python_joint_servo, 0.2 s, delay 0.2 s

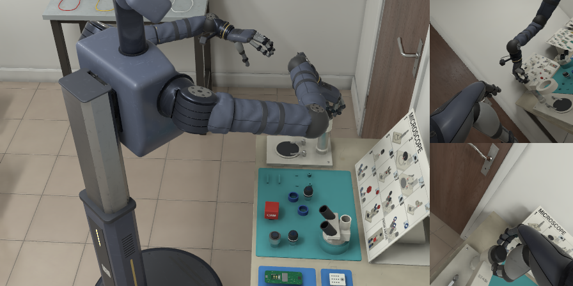R joints 70 33 -83 85 37 -88 95, 635 -217 971, 0 -1 -100, 76 -65 0, 41, tips 14 19 124, 24 74 126, 6 75 126, -10 40 62, -21 39 56. L joints 49 36 -49 70 129 -52 -82, 629 108 1031, 22 -61 -76, -19 74 -65, 96, tips 15 12 123, 21 -106 124, 4 -106 125, -13 -107 122, -28 -104 102. Torso joints 793. Base. Camera -678 -1184 2255, 48 57 -66, 75 -66 -3
right.servo_j([1.227, 0.577, -1.448, 1.488, 0.642, -1.535, 1.658])
right.gripper.move(0.041)
right.move_thumb(0.014, 0.019, 0.124)
right.move_index(0.024, 0.074, 0.126)
right.move_middle(0.006, 0.075, 0.126)
right.move_ring(-0.010, 0.040, 0.062)
right.move_little(-0.021, 0.039, 0.056)
left.servo_j([0.851, 0.631, -0.851, 1.222, 2.247, -0.910, -1.430])
left.gripper.move(0.096)
left.move_thumb(0.015, 0.012, 0.123)
left.move_index(0.021, -0.106, 0.124)
left.move_middle(0.004, -0.106, 0.125)
left.move_ring(-0.013, -0.107, 0.122)
left.move_little(-0.028, -0.104, 0.102)
torso.move(0.793)
base.move(0.000, 0.000, 0.000)

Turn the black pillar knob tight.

right.servo_j([1.253, 0.792, -1.498, 1.576, 0.858, -0.953, 0.880])
right.move_index(0.024, 0.075, 0.126)
right.move_ring(-0.010, 0.040, 0.065)
right.move_little(-0.022, 0.040, 0.059)
left.servo_j([0.852, 0.632, -0.851, 1.222, 2.246, -0.910, -1.427])
torso.move(0.792)
